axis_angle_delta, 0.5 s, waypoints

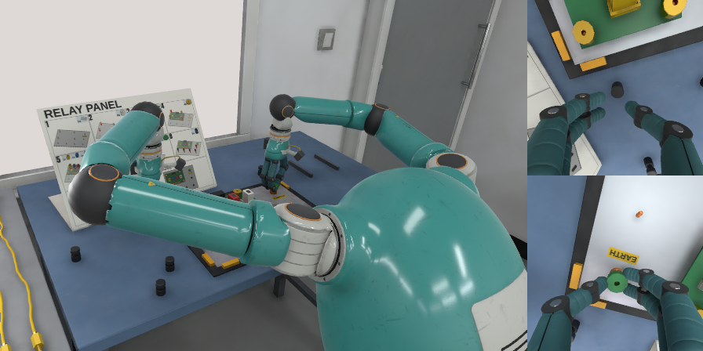R 503 -49 37, 0 1 -100, -35 94 1, 17, tips 0 -17 145, 12 18 146, -12 17 146. L 505 327 61, 1 -1 -100, -94 33 -1, 24, tips 0 22 146, 12 -20 146, -12 -20 147. Base. Camera -335 650 623, 70 -55 -46, -58 -81 8

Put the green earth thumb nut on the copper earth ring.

right position: -0.2 0.1 0.0; rotation: 0.01 0.01 -1.00 63.2; gripper: 0.3; thumb: 0.0 2.3 -1.1; index: 0.0 -1.9 -0.7; middle: 0.0 -1.6 -0.6
left position: 0.0 0.0 0.0; rotation: -0.27 -0.54 0.80 0.1; gripper: 2.4; thumb: 0.0 0.0 0.0; index: 0.0 0.0 0.0; middle: 0.0 0.0 0.0
base: 0.0 0.0 0.0
